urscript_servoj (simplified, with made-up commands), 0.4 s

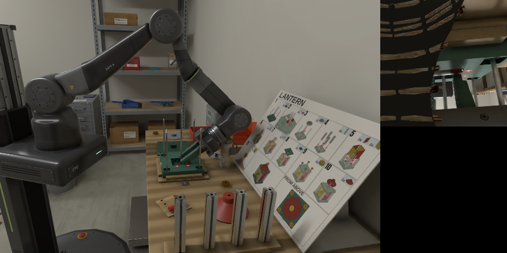R joints -18 67 66 -5 99 -5, 500 52 41, -72 -33 -62, 41 -91 0, 24. Torso joints 479. Base. Camera 688 -659 406, -22 92 -32, 97 24 3
servoj([-0.3106, 1.1689, 1.1462, -0.0918, 1.7316, -0.0857])
rq_move(198)
set_torso([0.479])
set_base([0.000, 0.000, 0.0000])

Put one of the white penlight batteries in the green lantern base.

servoj([-0.3105, 1.1339, 1.1612, -0.0868, 1.7113, -0.0854])
set_base([0.000, 0.000, 0.0005])
